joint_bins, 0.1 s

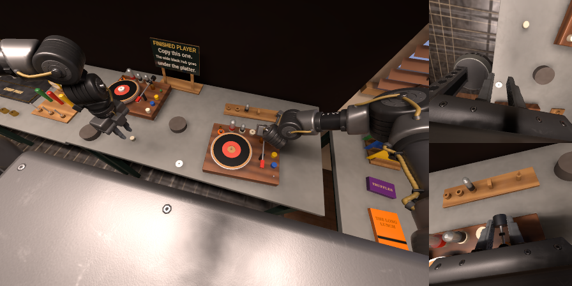R joints 80 15 -126 93 -34 -52 -26, 609 -120 106, 68 4 -73, 6 -100 -1, 27. L joints 108 72 -119 133 -78 -4 53, 346 429 252, 0 0 -100, 99 -11 0, 26. Torso joints 874. Base. Camera 114 16 752, 47 12 -87, 25 -97 0

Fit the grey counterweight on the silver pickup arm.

128 129 128 130 128 126 129 0 128 128 128 128 128 128 128 60 128 128 128 128
